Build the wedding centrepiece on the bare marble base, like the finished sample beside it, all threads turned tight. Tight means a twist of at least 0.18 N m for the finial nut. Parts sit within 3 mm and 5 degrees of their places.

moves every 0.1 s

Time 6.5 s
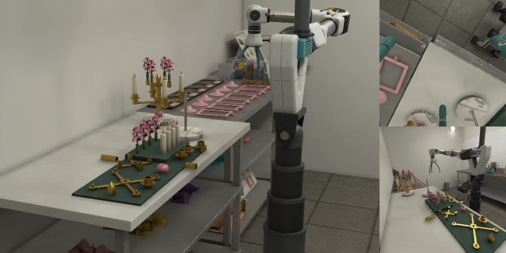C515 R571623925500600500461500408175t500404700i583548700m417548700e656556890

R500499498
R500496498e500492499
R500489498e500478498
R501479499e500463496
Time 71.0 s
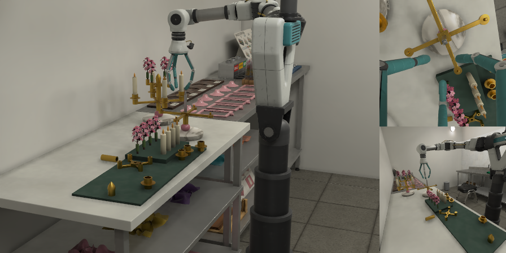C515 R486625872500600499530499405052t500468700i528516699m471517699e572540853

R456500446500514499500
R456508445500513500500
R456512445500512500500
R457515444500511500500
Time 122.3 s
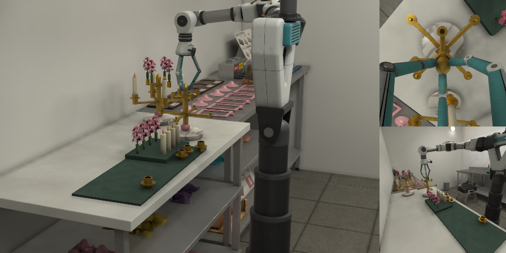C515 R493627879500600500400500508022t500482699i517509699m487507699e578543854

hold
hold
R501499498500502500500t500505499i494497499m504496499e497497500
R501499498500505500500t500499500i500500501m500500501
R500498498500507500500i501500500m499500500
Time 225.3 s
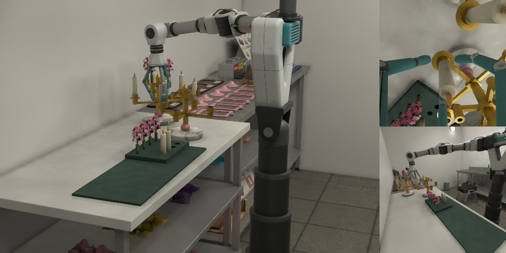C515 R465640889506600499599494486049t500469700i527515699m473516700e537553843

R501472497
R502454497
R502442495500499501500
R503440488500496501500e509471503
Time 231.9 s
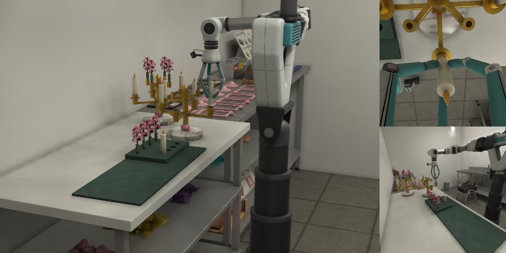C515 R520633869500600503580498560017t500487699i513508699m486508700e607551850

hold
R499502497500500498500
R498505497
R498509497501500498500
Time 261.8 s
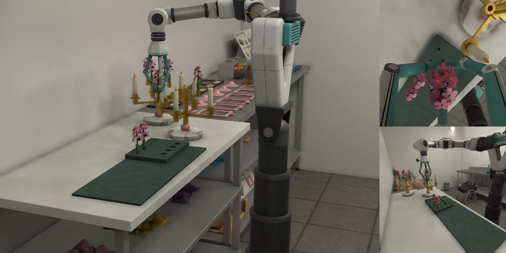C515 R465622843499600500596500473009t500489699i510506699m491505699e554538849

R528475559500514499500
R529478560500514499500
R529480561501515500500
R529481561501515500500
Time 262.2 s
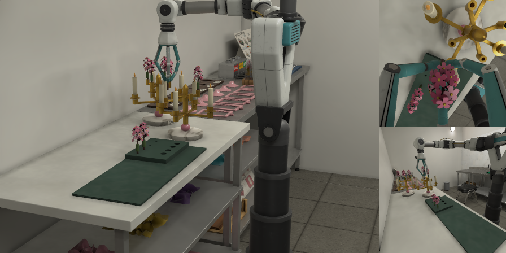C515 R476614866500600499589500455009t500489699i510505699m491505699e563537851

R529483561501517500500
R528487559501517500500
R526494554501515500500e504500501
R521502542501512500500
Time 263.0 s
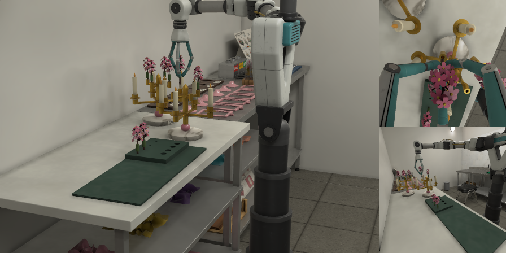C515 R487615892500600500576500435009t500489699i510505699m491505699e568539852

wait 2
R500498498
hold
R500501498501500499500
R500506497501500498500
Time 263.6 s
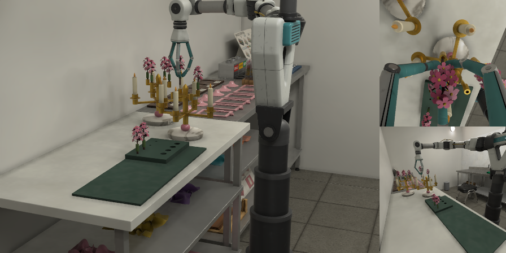C515 R487615892500600500576500435009t500489699i510505699m491505699e568539852

R500510497
R500512498
R501513498
R501515498
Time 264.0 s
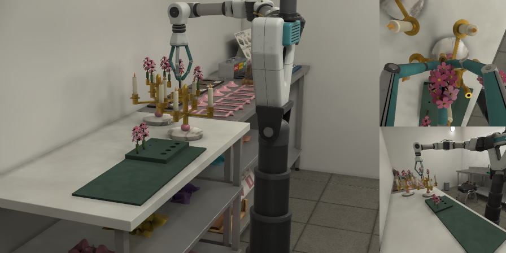C515 R487619892502600501576499435009t500489699i510505699m491505699e567540852

R501515498
R501514498
R501510498
R501505498
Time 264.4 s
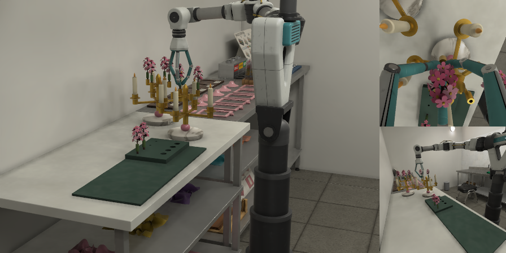C515 R487625892502600501576499435009t500489699i510505699m491505699e566542852

hold
hold
hold
Rt500502499i497498498m503498499
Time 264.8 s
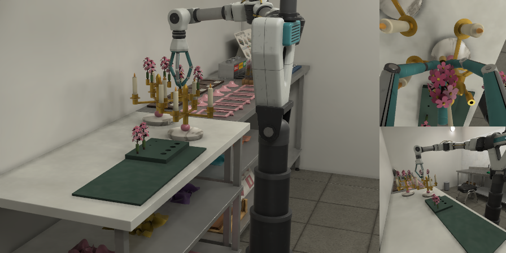C515 R487625892502600501576499435009t500489699i510505699m491505699e566542852

Rt500501500i499499500m501499500
Rt500499500i501500500m499500500
Rt500499500i501501500m499501500
Rt500498500i502501500m498501500
Rt500497500i502501500m498501500
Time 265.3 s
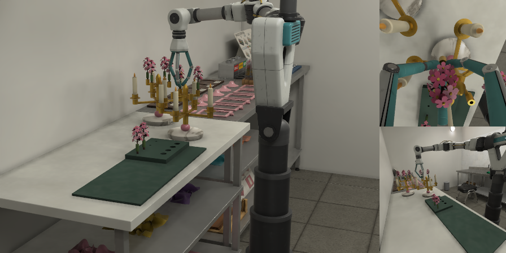C515 R487625892502600501576499435013t500487699i511506699m489506699e566542852

Rt500494500i505503500m494503500
Rt500489500i510506500m490506500
Rt500485500i513508500m487508500
Rt500486500i513508500m487508500
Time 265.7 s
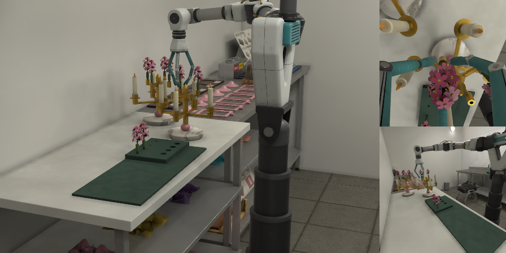C515 R487625892502600501576499435032t500477699i520511699m481511699e566542852

Ri508505500
hold
R501497498
R501489498
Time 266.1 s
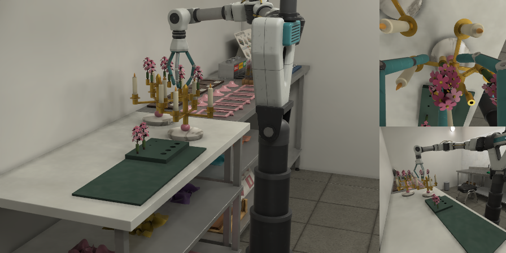C515 R487625892502600501576499435056t500466699i530517699m470517699e566542852

R501478498
R501467498500500501500
R501461498
R501464498499500501500
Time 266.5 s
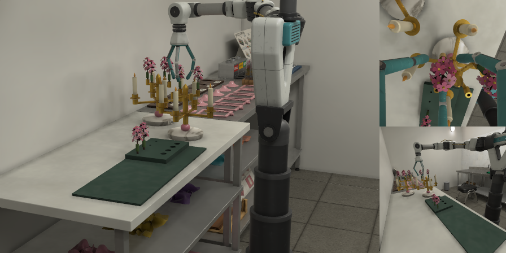C515 R487617892501600501576500435056t500466699i530517699m470517699e567540852

R501470499
R501481498
hold
R501495498
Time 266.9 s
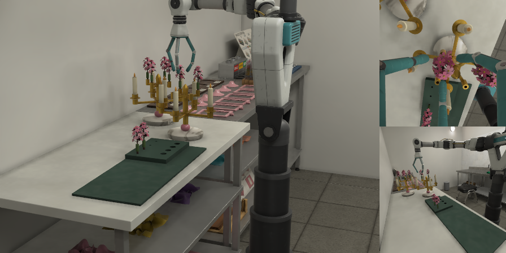C515 R487610892500600500576500435056t500466699i530517699m470517699e567537852

hold
hold
hold
R501487498t500495500i504503500m496502500
R501474497
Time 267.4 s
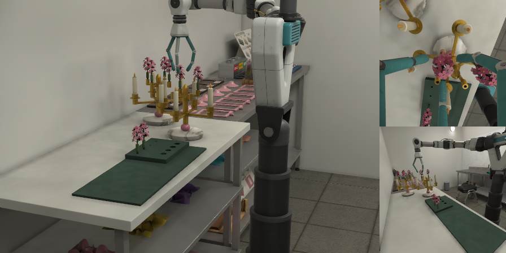C515 R487609892501600500576499435058t500464699i531518699m469518699e567537852

R499463494500498501500
R497460489500495500500
R492469478500491500500
R487482467500487500500e494491498
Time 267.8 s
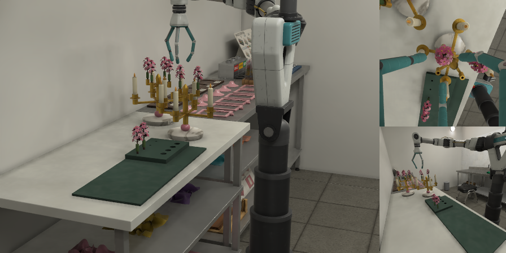C515 R486598891500600500578500437065t500461699i534520699m467519699e567533851

R481500454500484500500
R478512446500482500500
R477522442500483500500
R476528442500484500500
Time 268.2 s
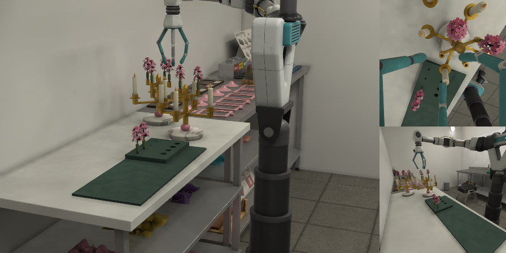C515 R479600874500600500589500455065t500461699i534520699m467519699e565533851

R477531442500485500500
R477532442500485500500e483507498
R477532442499486500500e480507497
R477533443499486500500e478508496
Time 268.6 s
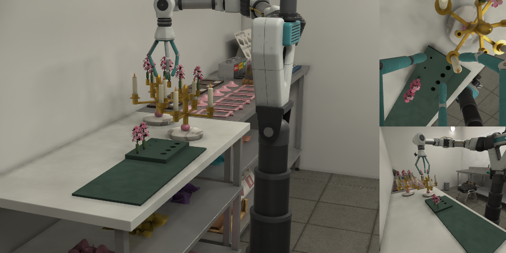C515 R471611855501600501596500471065t500461699i534520699m467519699e560535850

R476533443499486501500e475509495
R477533443499486501500
R477532443500486501500
R477533443500485500500
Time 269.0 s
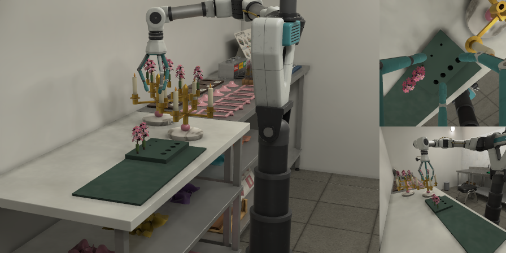C515 R464621839500600500599500485065t500461699i534520699m467519699e551537848

R477533443500484500500
R477534445500483500500
R480533450499485501500
R483531457499489501500
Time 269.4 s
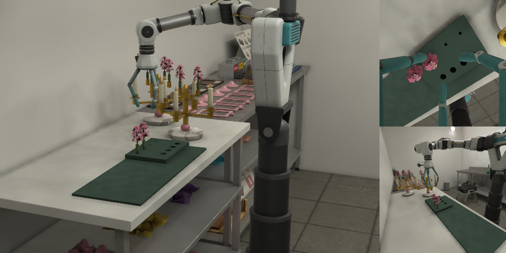C515 R456632821501600500600499503065t500461699i534520699m467519699e538541843

R488527469500493501500
R493523481500496501500e486508493
R497515490e492505496
Re498502499
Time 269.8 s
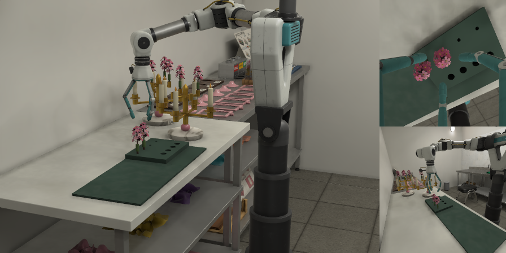C515 R452642811500600500599500512065t500461699i534520699m467519699e532544840

hold
R501499499500500500500
hold
hold
R501512498
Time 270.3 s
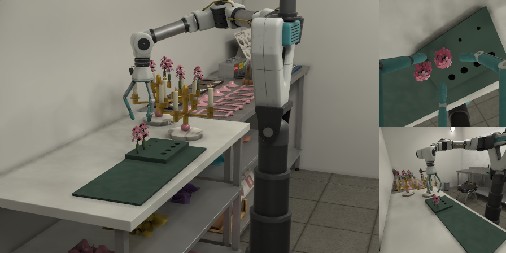C515 R452643810500600500599500512065t500461699i534520699m467519699e532545840

R501527498
R502544498
R501553499
R501553499
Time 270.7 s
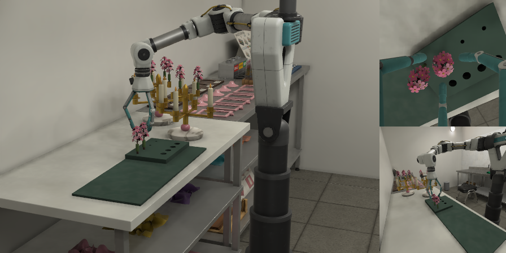C515 R452655810500600500599500512065t500461699i534520699m467519699e530551839

R501547499
R501534499
R501521499
R501510498
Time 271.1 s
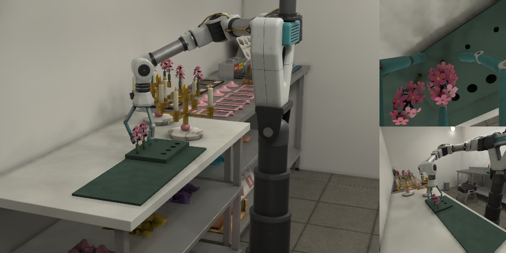C515 R452668811500600500599500512065t500461699i534520699m467519699e529558838

hold
hold
hold
Rt500502500i498498500m502499500
R500499499t500508500i493496500m507496500
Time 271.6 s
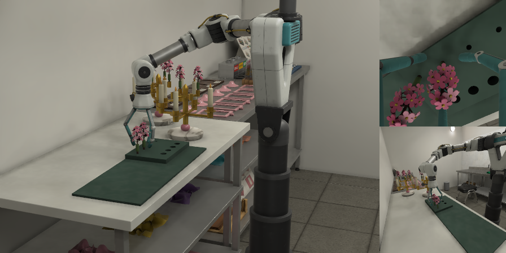C515 R452669810500600500599500512064t500461699i533519699m467519699e528558838

Rt500511500i490494500m510494500
Rt500511500i490494500m510494500
Rt500511500i490494500m510494500
Rt500511500i490494500m510494500
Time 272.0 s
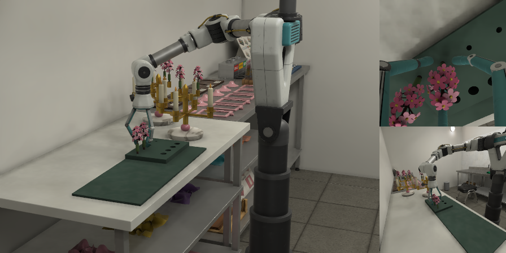C515 R452669810500600500599500512035t500476699i521512699m479512699e528558838

Rt500511500i490494500m510494500
Ri495497500m505497500
Rt500503499i495497498m506497498
Rt500501500i498499500m502499500
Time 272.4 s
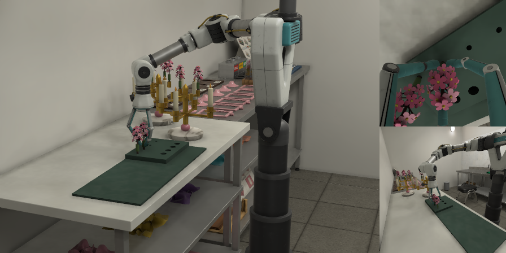C515 R452669810500600500599500512013t500487699i511506699m489506699e528558838

Ri499500500
Rt500503500i496498499m504498499
R501497499t500503499
R501486499t500503499i496497499
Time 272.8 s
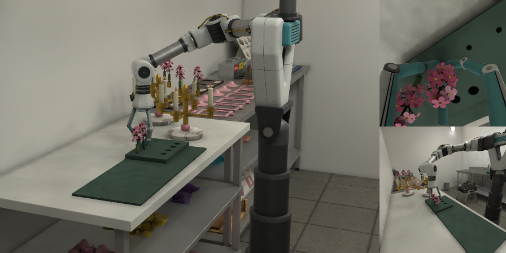C515 R452669810500600500599500512010t500488699i510506699m491505699e528558838

R501473498t500503499
R501455498500503500500m504498499
R500443499500505500500
R501434499500507499500
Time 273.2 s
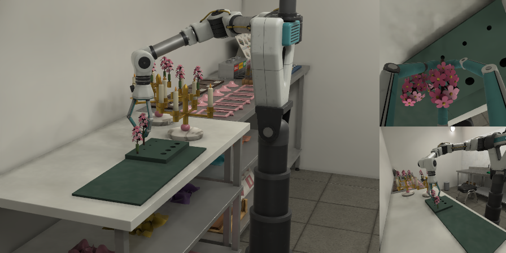C515 R452658810500600500600500509010t500488699i510505699m491505699e531553839

R502430500500508499500e510466505
R506429503500509499500e514466506
R509429509500509500500e518467507
R516433516500510500500
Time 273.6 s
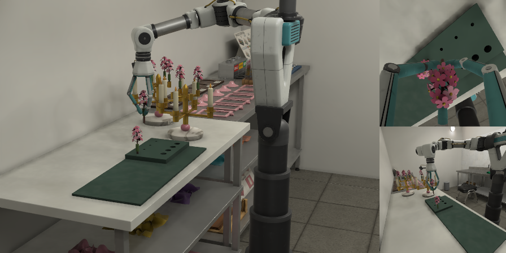C515 R453635812500600500600500500010t500488699i510505699m491505699e535541841

R522437523500510500500
R529445530500510499500i495498498
R535452537500510499500
R540461542500510499500
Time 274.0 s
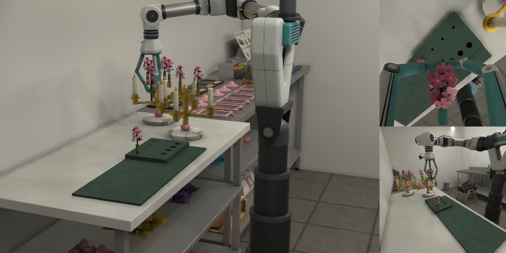C515 R462616822500600500599500488009t500488699i509505699m491505699e547534846

R543468546500509499500
R545474548500508499500e551497512
R545478549501508499500
R546480549501509500500
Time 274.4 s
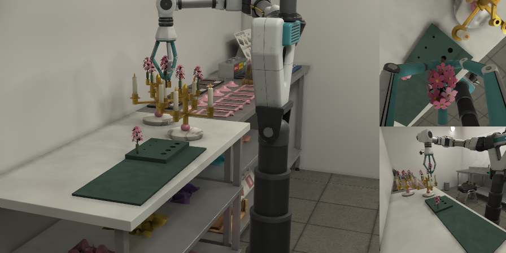C515 R476606838500600500598500478009t500488699i509505699m491505699e564533851

R546484549501509500500
R546490550500511500500
R545499549500511499500
R539514542500511499500
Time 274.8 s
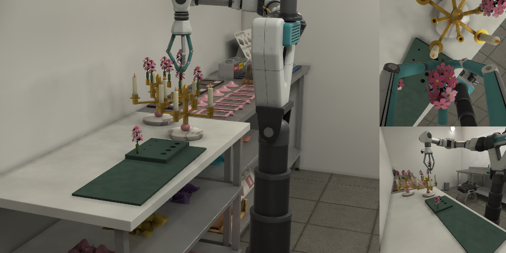C515 R491603855500600500594500467009t500488699i509505699m491505699e580536853

R531526532501510499500
R520532519501507499500
R510530509501505500500
R504520502
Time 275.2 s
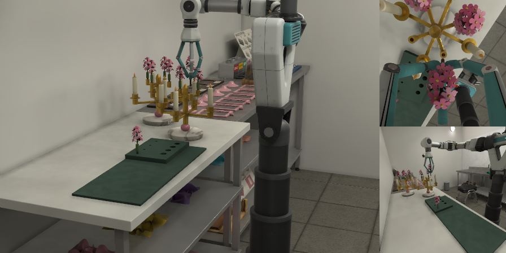C515 R499611864500600500591500458009t500488699i509505699m491505699e587541853

R501510499i496498499m503497499
hold
hold
hold
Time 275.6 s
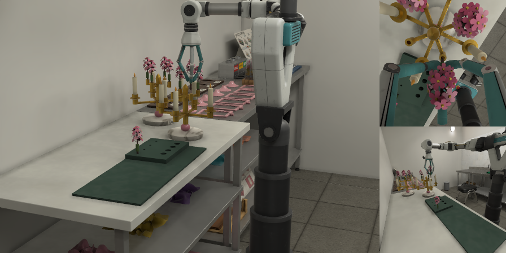C515 R499615865500600500590500457009t500488699i509506699m490505699e588542853

hold
R501503499
R502508499499500500500
R502511499
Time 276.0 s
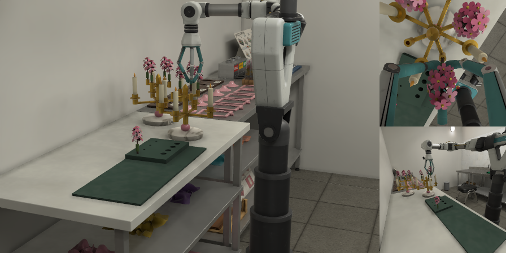C515 R499617865500600500590500457009t500488699i509506699m490505699e588542853

R501512499m504498498
R501514498e500501500
R501516498
R500515498
